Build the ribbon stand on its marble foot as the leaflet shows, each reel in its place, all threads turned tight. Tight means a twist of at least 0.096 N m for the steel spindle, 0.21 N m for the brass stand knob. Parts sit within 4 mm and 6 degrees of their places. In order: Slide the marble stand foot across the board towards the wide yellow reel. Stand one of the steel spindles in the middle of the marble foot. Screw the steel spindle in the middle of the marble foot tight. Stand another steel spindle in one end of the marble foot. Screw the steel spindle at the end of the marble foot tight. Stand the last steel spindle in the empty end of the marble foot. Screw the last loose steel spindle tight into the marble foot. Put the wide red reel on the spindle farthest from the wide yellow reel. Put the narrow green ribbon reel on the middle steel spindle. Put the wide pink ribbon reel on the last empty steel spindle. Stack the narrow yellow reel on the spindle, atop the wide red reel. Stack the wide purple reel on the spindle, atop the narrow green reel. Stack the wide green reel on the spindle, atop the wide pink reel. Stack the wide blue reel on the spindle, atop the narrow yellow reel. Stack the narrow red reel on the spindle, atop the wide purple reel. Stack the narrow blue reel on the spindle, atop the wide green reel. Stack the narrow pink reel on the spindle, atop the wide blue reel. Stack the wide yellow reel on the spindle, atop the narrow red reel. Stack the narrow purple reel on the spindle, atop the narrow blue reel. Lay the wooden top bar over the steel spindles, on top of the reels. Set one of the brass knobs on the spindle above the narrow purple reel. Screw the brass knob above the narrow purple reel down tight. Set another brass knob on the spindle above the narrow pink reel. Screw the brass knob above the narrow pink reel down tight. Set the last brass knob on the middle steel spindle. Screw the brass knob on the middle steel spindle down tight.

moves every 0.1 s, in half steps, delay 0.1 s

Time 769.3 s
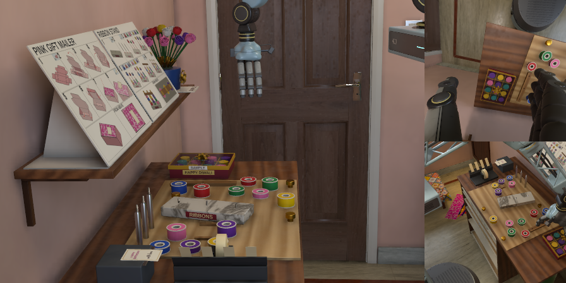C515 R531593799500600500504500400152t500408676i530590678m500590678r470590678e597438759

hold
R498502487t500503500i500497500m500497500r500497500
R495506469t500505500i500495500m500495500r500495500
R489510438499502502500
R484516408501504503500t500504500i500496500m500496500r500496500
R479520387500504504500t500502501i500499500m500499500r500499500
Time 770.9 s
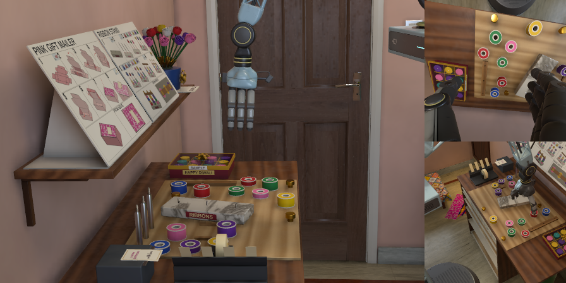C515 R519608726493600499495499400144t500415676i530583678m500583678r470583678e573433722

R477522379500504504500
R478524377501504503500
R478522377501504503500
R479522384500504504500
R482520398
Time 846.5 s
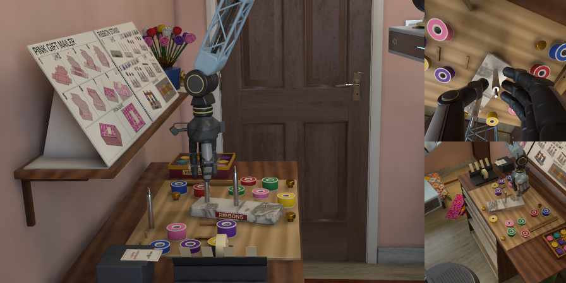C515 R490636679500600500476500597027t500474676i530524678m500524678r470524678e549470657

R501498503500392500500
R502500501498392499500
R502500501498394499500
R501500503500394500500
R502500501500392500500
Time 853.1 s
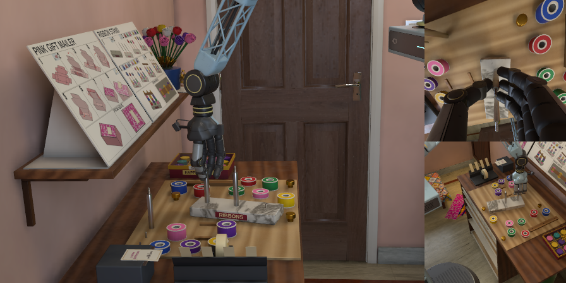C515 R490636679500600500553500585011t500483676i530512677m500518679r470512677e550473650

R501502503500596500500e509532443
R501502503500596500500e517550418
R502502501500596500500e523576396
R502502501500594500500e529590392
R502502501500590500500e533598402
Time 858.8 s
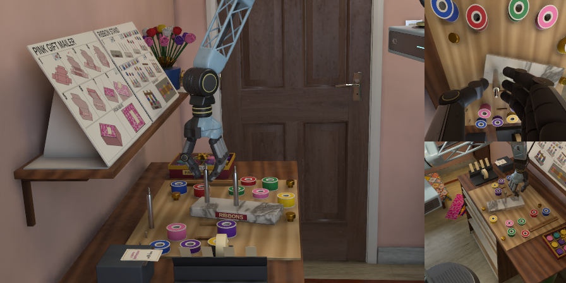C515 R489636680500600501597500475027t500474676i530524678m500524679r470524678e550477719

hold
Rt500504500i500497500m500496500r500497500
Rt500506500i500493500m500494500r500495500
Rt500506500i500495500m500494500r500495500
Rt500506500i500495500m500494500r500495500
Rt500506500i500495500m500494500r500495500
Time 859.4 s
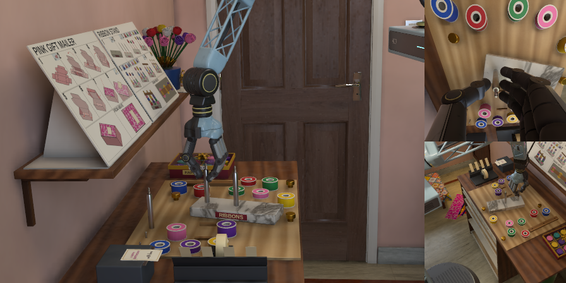C515 R489636680500600501597500475017t500479676i530519678m500519679r470519678e550477719

Rt500502499i500499500m500498499r500499500
Rt500505497i500499499m500496498r500498499
Rt500509496i500498498m500494497r500497498
R500500500500510500500t500509496i500497498
R500498500500530500500t500510496i500496499m500492497r500496499
R502498501499556502500t500511495i500497499m500491497r500497499
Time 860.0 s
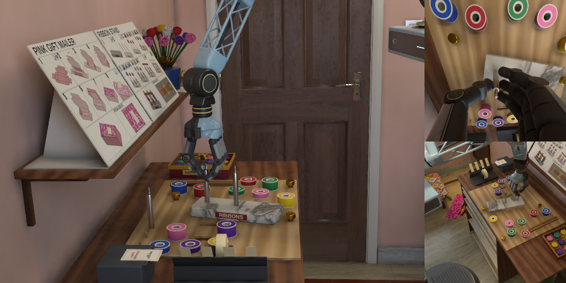C515 R489637680501600500596500472011t500483675i530514676m500518678r470514677e549477718

R503498499499578502500t500512495i500496499m500489496r500496499
R503498499500592500500
R501498498500598500500t500511496r500499500
R501498498500600500500t500510496
R501498498500602500500
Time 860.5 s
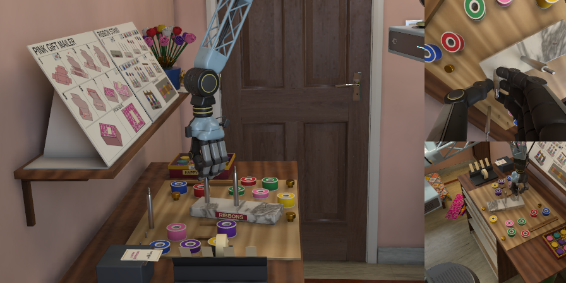C515 R490637680500600500555500416010t500485675i530510675m500518678r470510676e548472709

R501498498500604500500t500509497i500501501m500489497
R501498498500606500500t500508497
R499498497500606500500
R499498497501606498500t500507497r500501500
R498500499501606498500t500506498m500490497
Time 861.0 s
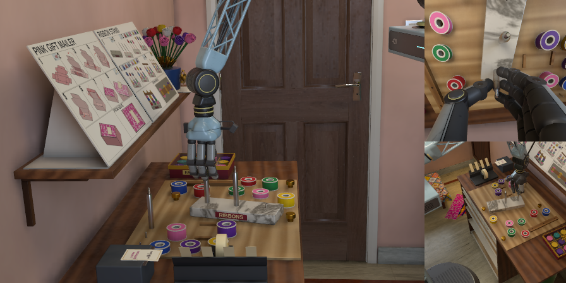C515 R490637680500600499462499407011t500485675i530511676m500519679r470510676e547468696

R498500499502606501500i500501500m500491497r500502501
R498500499502604501500t500506498
R500500500500604500500t500506498
R499500502500606500500i500501500m500492497
R499500502500606500500t500505498r500501500
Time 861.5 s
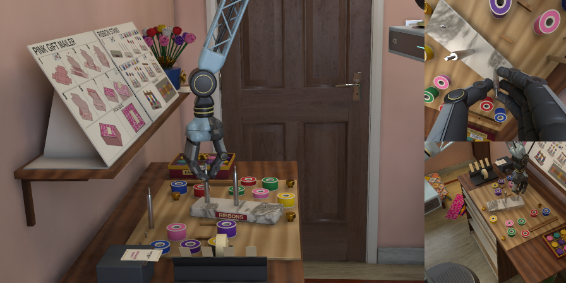C515 R490636679500600500402500479011t500484676i530511676m500518679r470512677e547467682

R499500502500606500500
R499500502501606498500
R499500502501606498500
R500500500500604500500t500506497
R502500501500604500500t500507497r500499500
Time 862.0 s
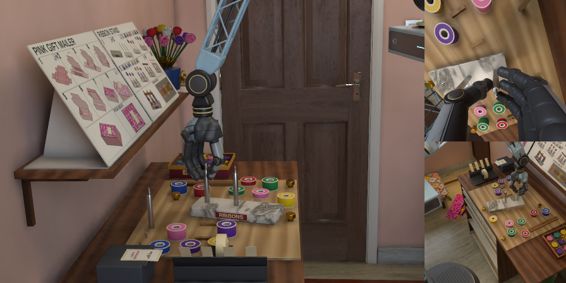C515 R490636679500600500428500570011t500483676i530512676m500518679r470513677e548468668

R501500503500606500500m500492497
R501500503501606498500t500508497i500499500m500491497
R502500501501604498500
R502500501500604500500
R502500501500604500500
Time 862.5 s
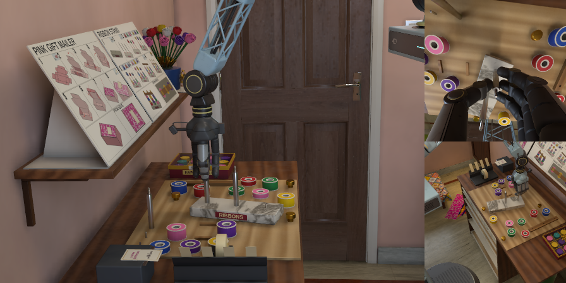C515 R489637679500600500517500598011t500483676i530512676m500518679r470512677e549471655

R502500501500602500500
R502500501501598498500
R502500501501596498500
R502500501500596500500t500507498
R503500499500596500500i500501500e514544432
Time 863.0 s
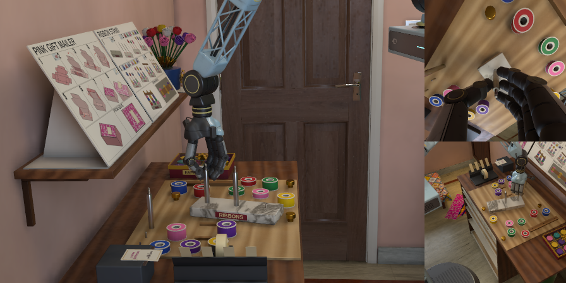C515 R489637680500600500589500545011t500484675i530511676m500518679r470512677e551477642

R504502500500596500500t500506498e523574400
R503502499501594498500m500492497e530596391
R501500498500586500500r500501500e530598407
R501500498500572500500e523570439
R501500498500550500500
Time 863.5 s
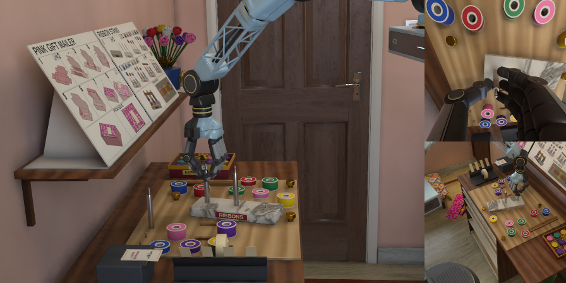C515 R489636680500600500592500461011t500483676i530512676m500518679r470512677e557495620

hold
R500500500500504500500
hold
R499500497
Rt500503499m500495499
Rt500501500m500499500
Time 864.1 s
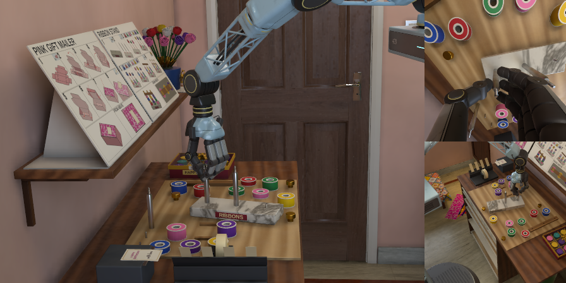C515 R490636680500600500581500441011t500483676i530512676m500518679r470513677e559499617

R499498497t500499500m500501500
R501498498500496500500i500501500r500501500
R500500500500488500500t500499499i500502500m500501499r500502500
R502500501500474500500i500503500r500503500
R502500501500454500500t500496500i500505500m500504500r500505500e492478518
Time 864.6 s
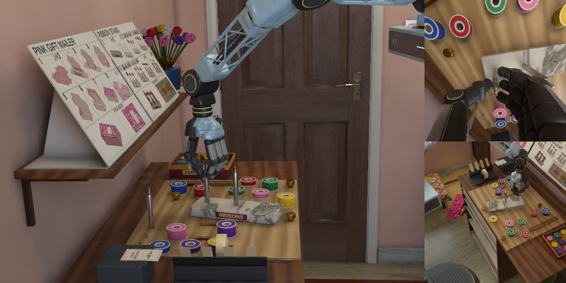C515 R489636680500600500584500446015t500481676i530513676m500520679r470514677e559498617

R502502501500430500500t500491500i500508501m500506500r500508501e479442553
R502500501500412500500t500491500i500507501m500504500e470410589
R499498502500406500500t500496500i500505502m500501500r500505501e470402609
R498496499500406500500i500503501e477426597
R498496496500406500500
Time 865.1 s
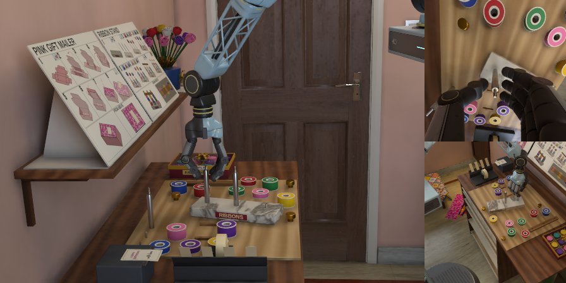C515 R490637680500600500599500515027t500473676i530522678m500524679r470522678e553482633

R499500497500404500500i500501500
R503500499500404500500
R502500501500404500500r500501500
R502500501500402500500
R503500499500400500500
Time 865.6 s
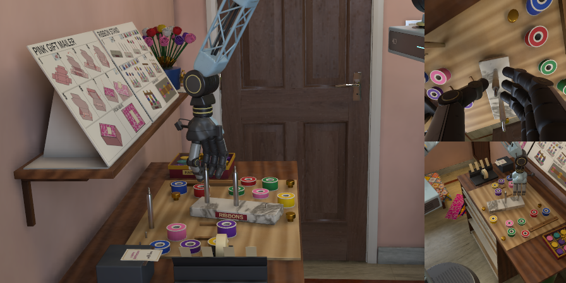C515 R490637679500600500551500586027t500474676i530523678m500524679r470523678e550473648

R503498499500398500500
R503500502500396500500
R505500503499394497500
R504500505498394499500
R503498506500394500500
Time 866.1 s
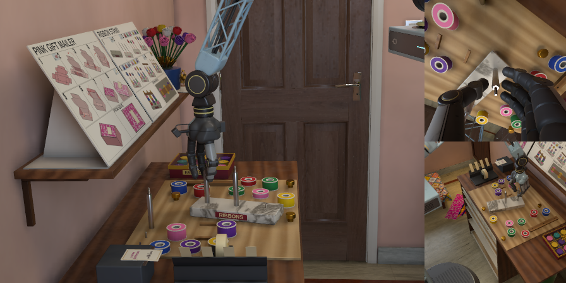C515 R490637679501600501458500591026t500474676i530523678m500524679r470524678e548469661

R503500506500394500500
R500500504500394500500
R497500505498394499500
R496500507498394499500
R494500506500394500500
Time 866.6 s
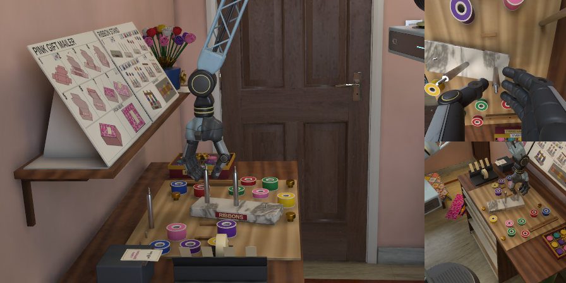C515 R490637681500600500401500515026t500474676i530523678m500524679r470524678e547467676

R494500503500394500500
R493500500500394500500
R493500500500394500500
R491500499500394500500
R491500495500394500500
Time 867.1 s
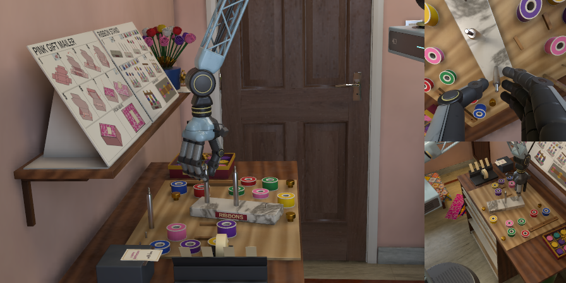C515 R488637681500600500433500426026t500474676i530523678m500524679r470524678e547468690

R492500493500394500500
R494498490500394500500
R497498489498394499500
R500500488499394497500
R501502489500394500500
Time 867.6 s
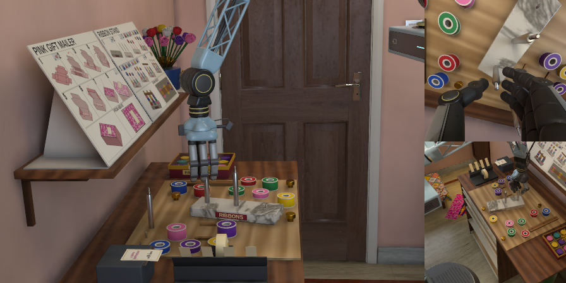C515 R487636679500600500525500403026t500474676i530523678m500524679r470524678e547472703

R502500488499394502500
R509500489500396500500
R509500492500404500500
R508500493500422500500e504508521
R506500497500444500500e503502511
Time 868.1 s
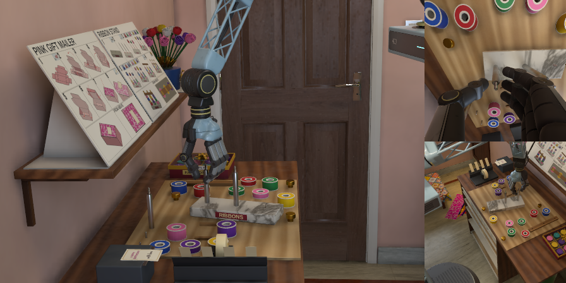C515 R488637676500600501593500462026t500474676i530523678m500524679r470524678e548476714

R504500498500472500500
hold
hold
hold
Rt500503500i500498500m500496499r500498500
Rt500505500i500495500m500494499r500496500
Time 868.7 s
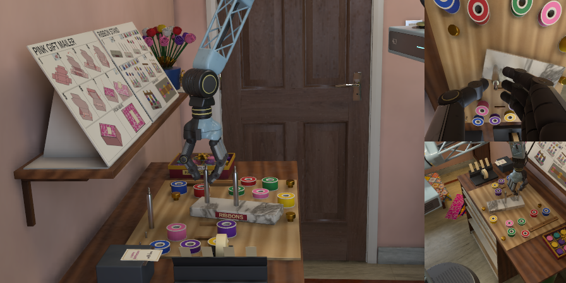C515 R489637676500600501598500480026t500474676i530523678m500524679r470524678e549477715

Rt500505500m500494500r500496500
Rt500505500i500495500m500495500r500496500
Rt500505500i500495500m500495500r500496500
Rt500505500i500495500m500495500r500496500
Rt500505500i500495500m500495500r500495500
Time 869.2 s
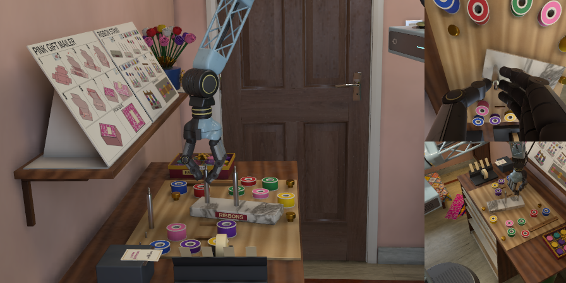C515 R489637676500600501598500479011t500481676i530516678m500515678r470518678e549477715

Rt500505500i500495500m500495500r500495500
Rt500505500i500495500m500495500r500495500
Rt500505500i500495500m500499500r500495500
Rt500500499i500496500r500495500
Rt500499500i500497500r500495500
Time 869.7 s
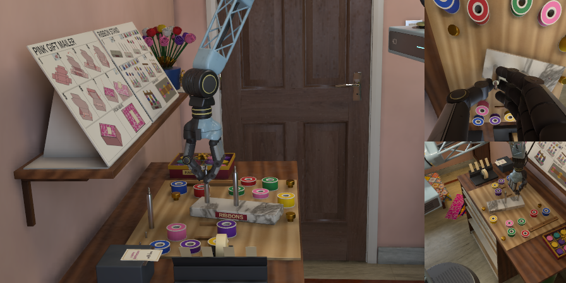C515 R489637676500600501598500479002t500487676i530509678m500512679r470511678e549477715

Rt500506497i500498499m500495498r500498499
Rt500515494i500494497m500491497r500496497
Rt500519492i500492496m500489496r500494497
Rt500515493i500494497r500496498
R502498501500506500500t500515493m500490496r500497499
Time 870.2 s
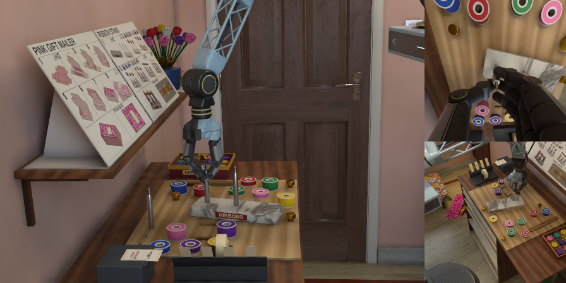C515 R489637676500600500598500479000t500491675i530505677m500510678r470504675e548477715

R501498503500526500500t500516491i500494497m500489495r500498498
R497500505500550500500t500518491i500493497m500488495r500497499
R493500508500578500500t500517491r500498499
R492500509500596500500t500517491m500488495
R495500513500606500500
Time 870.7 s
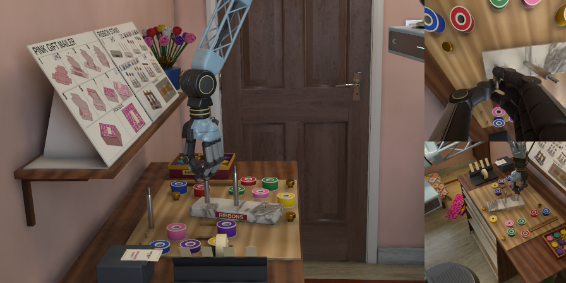C515 R487637677500600500580500440000t500493674i530503676m500510678r470501674e548476711

R497500514500608500500r500499500
R498500515500610500500
R501500514500610500500
R504500514500610500500
R505500512500608500500
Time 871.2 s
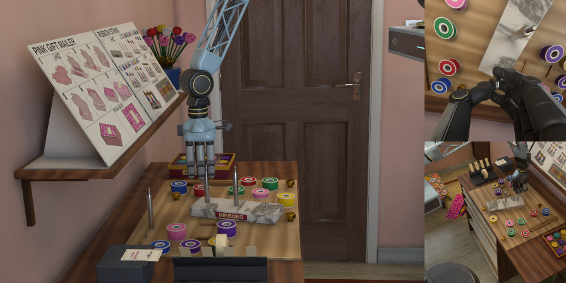C515 R486637680500600500494500400000t500493674i530503676m500511678r470500674e547472701

R507500511501608498500
R508500509501608498500
R509500508502608501500
R510500506502608501500
R511500504500608500500
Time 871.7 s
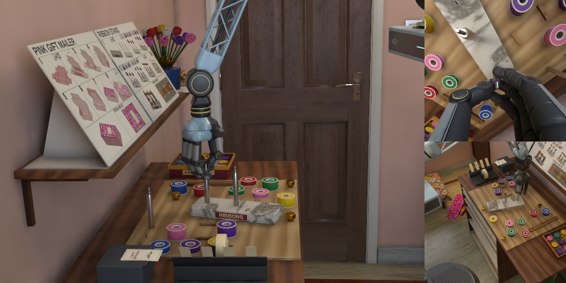C515 R488637683500600500413500451000t500493674i530503676m500511678r470500674e547469689

R512500502500608500500
R513500498502608501500
R512500495503608499500
R508500493501608498500
R508500493500608500500
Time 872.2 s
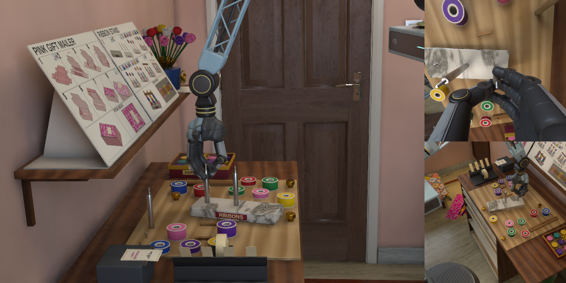C515 R492637682500600500412500547000t500493674i530503676m500511678r470500674e547467675

R507500492500608500500
R504500489500608500500
R501500489501608498500
R500500488501606498500
R497500489500602500500
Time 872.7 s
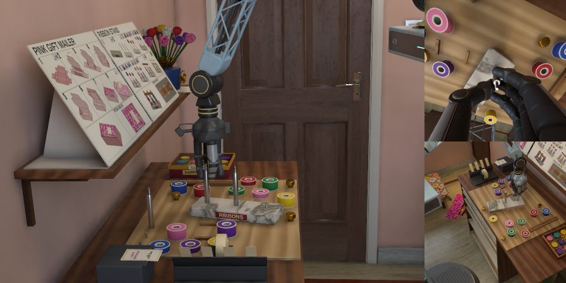C515 R494637679500600499492501600000t500493674i530502676m500511678r470500674e549468660

R496500491500600500500
R495500493501598498500
R492500493501596498500
R491500495500592500500
R492500498500590500500e510534441
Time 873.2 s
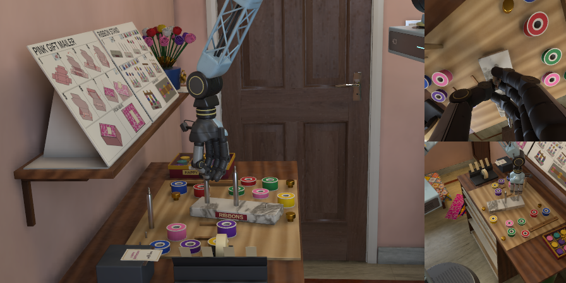C515 R492637676500600500573500568000t500494673i530500675m500511679r470500674e551474644

R491500499501592498500t500513493m500486495e517554418
R490500501503592499500t500515492i500498499m500485494r500499500e524580398
R489500503502592501500i500498499m500484494e529594397
R491498504502584501500e522574430
R493498505502574501500t500514493r500499500e510544467
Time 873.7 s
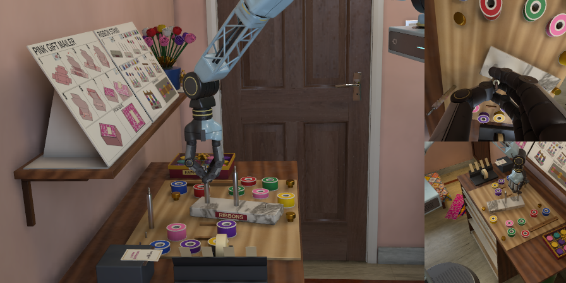C515 R489638676500600499600500492000t500497672i530494673m500514679r470499674e556490623

R494498506502556501500
R496496507503538499500t500508496i500505502m500483494r500501501
R500496504503520499500t500502499i500509504m500485496r500503502
Rt500499500i500510504m500486496r500504502
Rt500498501i500511504m500486496r500504502
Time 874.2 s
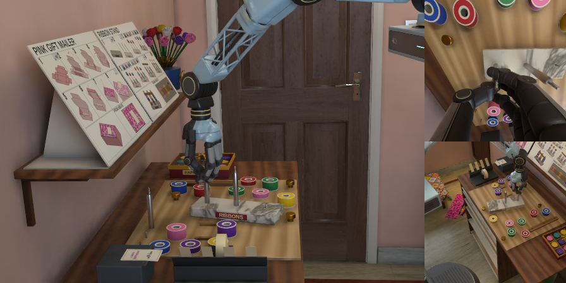C515 R488638676499600499590500456000t500500672i530492672m500516681r470500675e557495620

Rt500497502i500512505m500487496r500503502
hold
R501498503t500489503i500517506m500495497r500509502
Rt500472504i500531506m500512499r500521502
Rt500466504i500539506m500519498r500526501
R503494502t500459504i500549506m500517498r500528500
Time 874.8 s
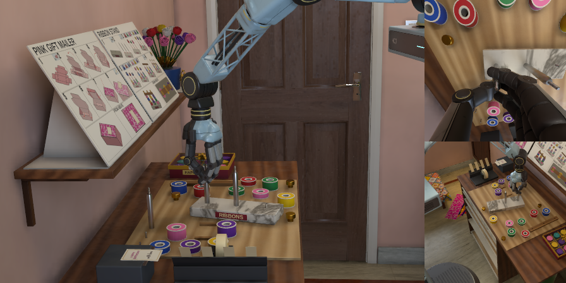C515 R488638676499600499590500457000t500498672i530494672m500518680r470512678e557495620

R505480496501500498500t500473500i500533501m500516498r500520499
R505464496501496498500t500485500i500515500
R508458493501480498500t500494500i500504500m500506500e515466486
R519460488500462500500r500502500e515464486
R527462481500448500500
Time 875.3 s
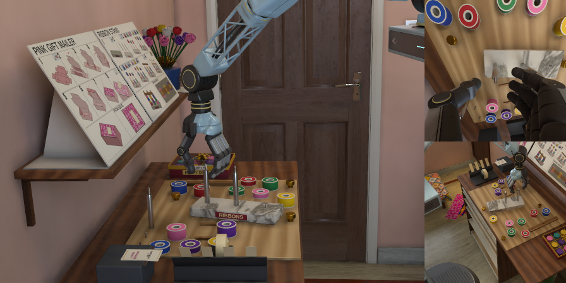C515 R489631676500600500592500462059t500457676i530542678m500540678r470540678e559490618

R529462477500440500500
R531464478501436498500
R531464478501434498500e523448488
R532464477500434500500e522452490
R532464477500434500500
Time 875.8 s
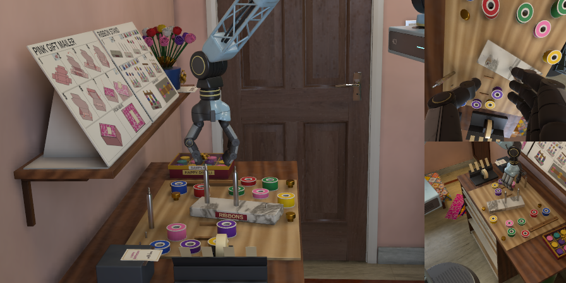C515 R496622671500600500599500516060t500457676i530541678m500541678r470540678e565477615

R531464478499434497500
R528466479499434497500
R521470480496434495500
R515476478493434492500e504468516
R504484481492432486500e492492518
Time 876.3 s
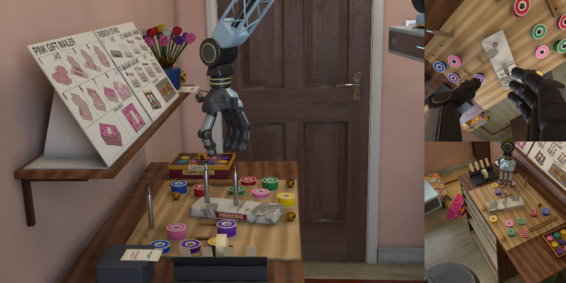C515 R504612665501600499572500570060t500457676i530541678m500541678r470540678e570462616

R494492483490432481500e481510521
R487496483491434476500e474526522
R483500486492434474500e471538518
R482500483495434472500
R480502482500436472500
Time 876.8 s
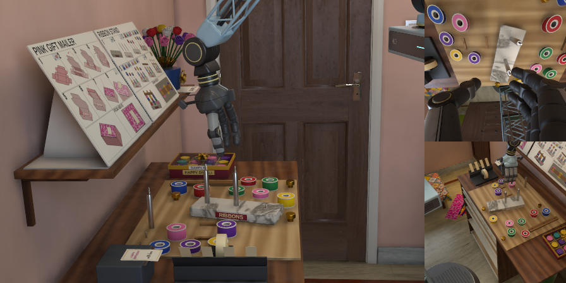C515 R503610660521598498517499599060t500457676i530541678m500541678r470540678e565465620

R481502480503436474500
R484502479506434473500
R485502478509434475500
R485502478511434476500e508558461
R485502478515434478500
